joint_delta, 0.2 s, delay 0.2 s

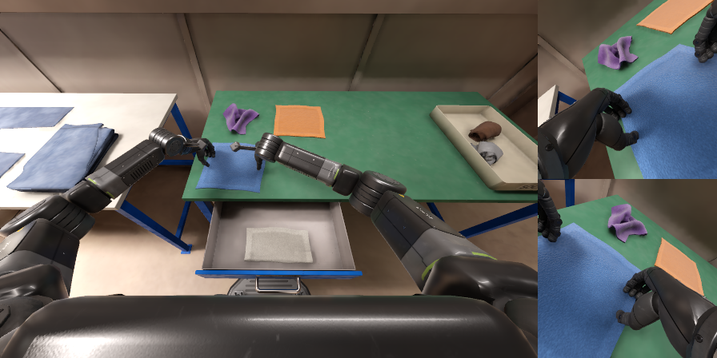R joints 57 10 -73 77 24 -68 69, 553 43 841, 0 14 -99, 100 2 0, 36, tips 15 21 124, 21 72 125, 4 72 125, -12 73 122, -28 75 110. L joints 49 45 -57 82 56 -49 23, 572 251 839, -2 -14 -99, -98 19 0, 36, tips 15 -21 124, 21 -72 125, 4 -72 125, -13 -72 122, -28 -75 109. Torso joints 334. Base. Head 0 54. Camera 73 2 1415, 57 0 -82, 0 -100 0

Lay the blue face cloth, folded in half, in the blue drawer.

R497496499491497507500501t500500500m500500500r500500500l500499500 L498497499494500504497499t500501500i500500500m500500500r500500500l501500500 B500500500
